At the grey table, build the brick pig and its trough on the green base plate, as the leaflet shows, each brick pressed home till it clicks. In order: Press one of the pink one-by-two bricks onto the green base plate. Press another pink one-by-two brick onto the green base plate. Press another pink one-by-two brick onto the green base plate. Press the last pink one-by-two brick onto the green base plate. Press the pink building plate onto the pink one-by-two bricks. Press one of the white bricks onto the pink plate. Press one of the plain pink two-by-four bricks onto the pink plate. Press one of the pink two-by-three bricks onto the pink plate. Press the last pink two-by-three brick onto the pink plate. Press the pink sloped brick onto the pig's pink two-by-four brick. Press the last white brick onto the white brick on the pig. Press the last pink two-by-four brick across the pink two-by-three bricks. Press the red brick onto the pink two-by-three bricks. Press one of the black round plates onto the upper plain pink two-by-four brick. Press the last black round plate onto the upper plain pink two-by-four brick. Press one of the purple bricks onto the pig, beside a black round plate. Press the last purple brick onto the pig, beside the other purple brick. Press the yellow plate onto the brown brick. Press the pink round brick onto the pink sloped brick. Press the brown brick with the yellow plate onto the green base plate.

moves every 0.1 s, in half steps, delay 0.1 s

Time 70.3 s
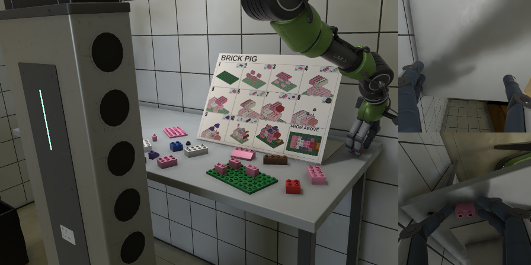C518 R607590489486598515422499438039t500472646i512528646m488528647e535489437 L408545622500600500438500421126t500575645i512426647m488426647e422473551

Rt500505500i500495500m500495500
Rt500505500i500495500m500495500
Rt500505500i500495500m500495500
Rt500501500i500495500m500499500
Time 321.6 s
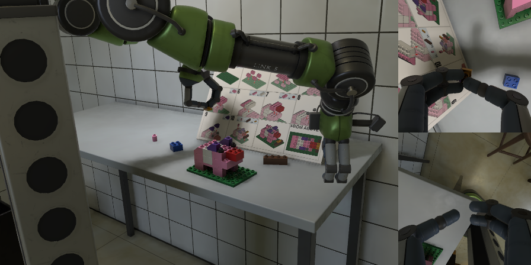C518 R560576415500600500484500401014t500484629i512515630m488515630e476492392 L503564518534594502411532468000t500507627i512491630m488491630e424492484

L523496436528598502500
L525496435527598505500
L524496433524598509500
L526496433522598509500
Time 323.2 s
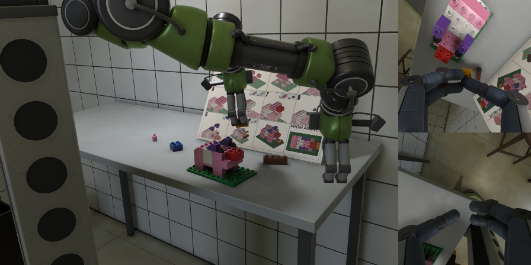C518 R560576415500600500484500401014t500484629i512515630m488515630e476492392 L524565470512599495528501596000t500507627i512491630m488491630e432493486

L603578507500496504500
L588578542498484505500
L562564557498480505500
L543550553500482504500
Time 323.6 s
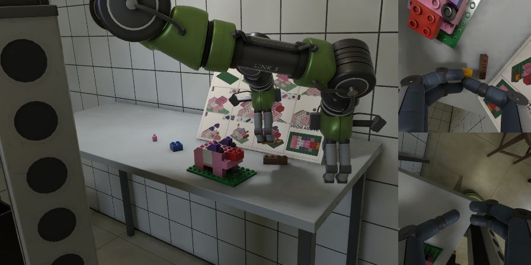C518 R560577415500600500484500401014t500484629i512515630m488515630e476492392 L540577471509600496529502596000t500507627i512491630m488491630e451490480

L527538543501486502500
L520532533501490502500
L512530521
L509528514
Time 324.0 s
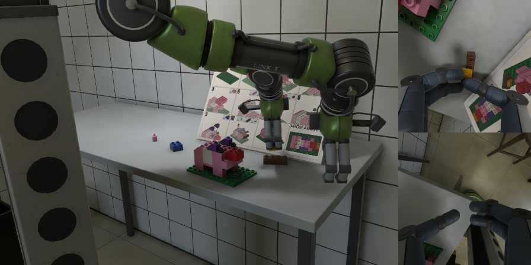C518 R560576415500600500484500401014t500484629i512515630m488515630e476492392 L545584478507600496521502598000t500507627i512491630m488491630e462487479

L503520507
hold
hold
hold
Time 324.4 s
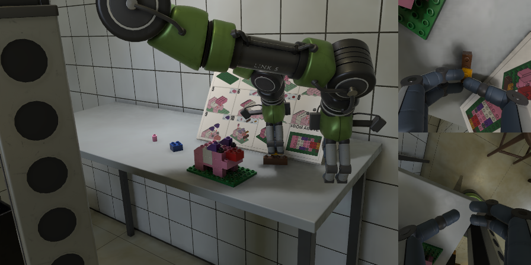C518 R560577415500600500484500401014t500484629i512515630m488515630e476492392 L546587479507600496521502598000t500507627i512491630m488491630e467485479

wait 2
L496504502472500515500
L495506504447500529500
L498506505447500529500
hold
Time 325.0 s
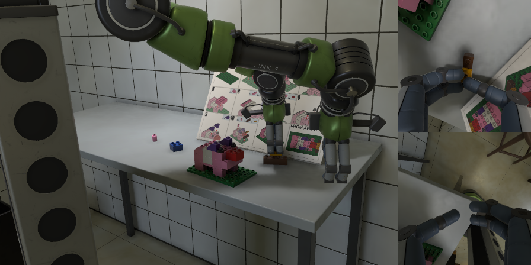C518 R560576415500600501484500401014t500484629i512515630m488515630e476492392 L545588479500599485520514597000t500507627i512491630m488491630e469484481

L498502501
L497502499
L497506499
L498506501
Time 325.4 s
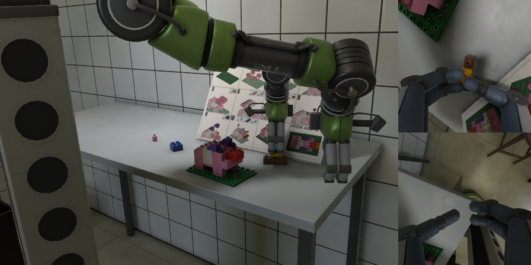C518 R560577415500600500484500401014t500484629i512515630m488515630e476492392 L545588479493595471518530594000t500507627i512491630m488491630e474482483

L498510501
L498514501
L497514499
L496514500
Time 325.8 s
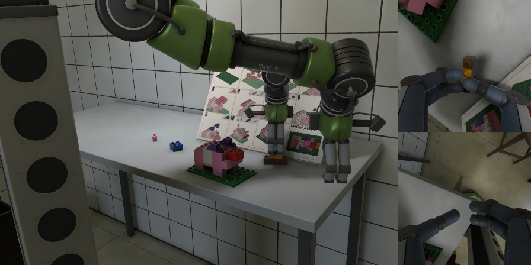C518 R560576415500600500484500401014t500484629i512515630m488515630e476492392 L545590479493595471518530594000t500506626i512490630m488491630e476481483

L493514499
hold
hold
hold
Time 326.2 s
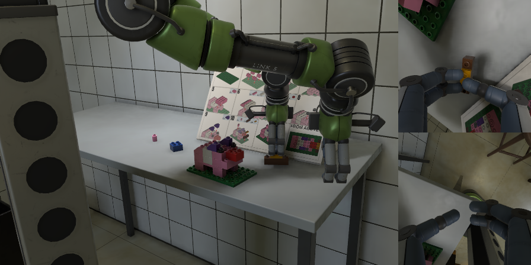C518 R560576415500600500484500401014t500484629i512515630m488515630e476492392 L546590479494596471519529594000t500505625i512490629m488490629e477480483

L493506499
L493502499
L493500499
hold
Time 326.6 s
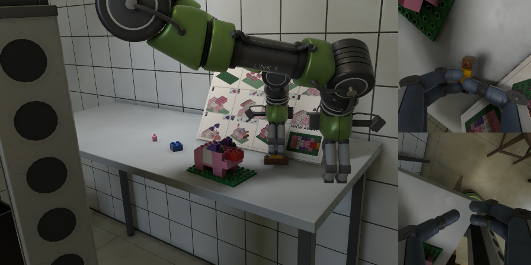C518 R560577415500600500484500401014t500484629i512515630m488515630e476492392 L546590479494596471519529594000t500506625i512490630m488490630e477480483

hold
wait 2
L494500501t500496498i500504497m500507497
L496498500t500503501i500499499m500501499
L496496500t500510503i500494500m500494500
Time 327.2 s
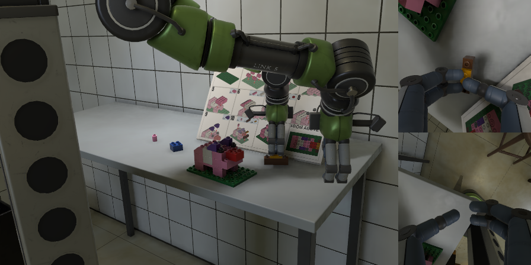C518 R560576415500600500484500401014t500484629i512515630m488515630e476492392 L545590479493595471518530594000t500506626i512490630m488491630e476481483

L496494502500500500500t500513503i500492501m500491500
L496488502t500514504m500491501
L496480502t500513504
L496462502t500511504
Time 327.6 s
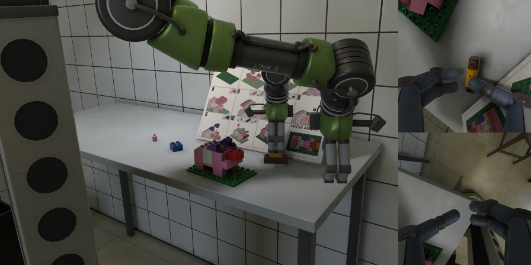C518 R560576415500600500484500401014t500484629i512515630m488515630e476492392 L545588479493595471519530594015t500516628i512483630m488483630e474481483

L498444501
L498428501
L497424499t500501500
L496436500t500499500
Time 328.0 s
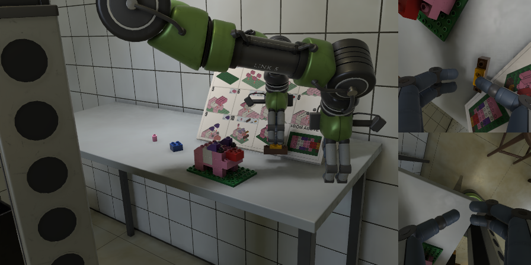C518 R560576415500600500484500401014t500484629i512515630m488515630e476492392 L545580479493596471518530594025t500525631i512482630m488482630e468484484

L497454499t500498499
L497474499t500496499
Lt500496499
Lt500496499
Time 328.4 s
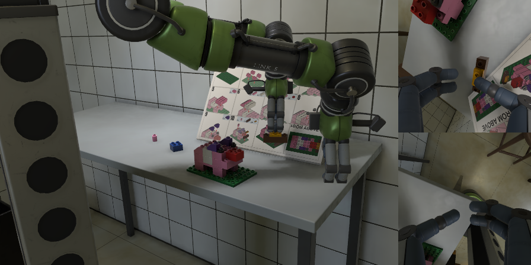C518 R560576415500600500484500401014t500484629i512515630m488515630e476492392 L545573479493596471519530594023t500522630i512482630m488482630e464486484

hold
Lt500498499
hold
Lt500499500
